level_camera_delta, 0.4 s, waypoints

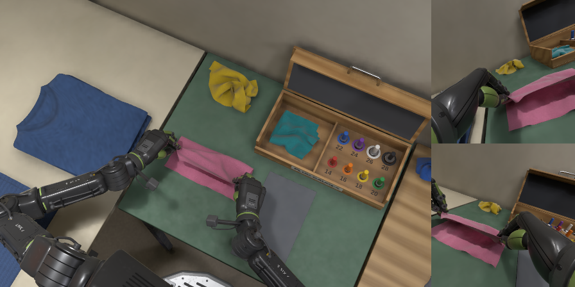R -3 1464 422, -27 82 50, 38 -38 84, 0, tips 12 49 123, 22 51 126, 4 53 127, -13 47 122, -27 49 109. L -181 1466 533, 46 86 22, -37 41 -84, 0, tips 12 -43 124, 22 -49 125, 3 -52 127, -13 -47 122, -28 -49 109. Base. Camera 2371, -4 94 35, 100 4 0

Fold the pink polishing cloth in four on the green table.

R489525481503502499501t507531482i497477488m501487493r500501500l500501500 L491521483502499498500t508463480i497522489m502512493r500500500l500499500
